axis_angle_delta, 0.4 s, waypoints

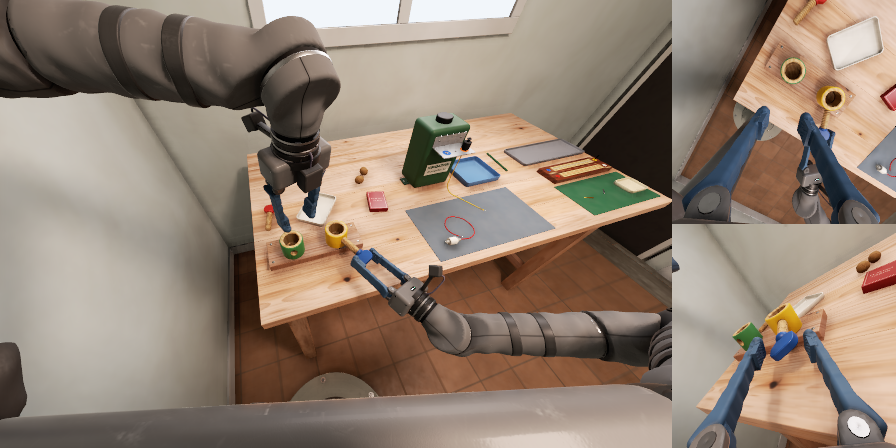R 414 -96 56, 77 63 -4, 57 -72 -39, 56. L 401 61 247, 11 13 -99, 62 -78 -3, 42. Camera 98 -3 573, 65 -3 -76, -4 -100 0

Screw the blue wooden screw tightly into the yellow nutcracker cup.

right position: 0.1 0.0 -0.1; rotation: -0.78 -0.63 0.04 63.5
left position: 0.1 0.1 0.0; rotation: -0.97 -0.06 0.22 0.3
